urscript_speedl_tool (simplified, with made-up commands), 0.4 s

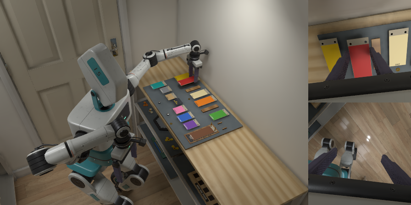R -156 1059 732, 0 100 0, -39 0 -92, 128. L 232 1243 1594, 1 100 0, 42 0 -91, 57. Base. Camera 1308, -2 68 74, 100 3 0

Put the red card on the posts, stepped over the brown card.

right: speedl(in_tool([0.000, 0.000, 0.000, 0.00, 0.00, 0.00]), a=5)
right: rq_move(0)
left: speedl(in_tool([-0.086, 0.217, -0.021, 0.00, 0.00, 0.00]), a=5)
left: rq_move(153)
set_base([0.000, 0.000, 0.000])
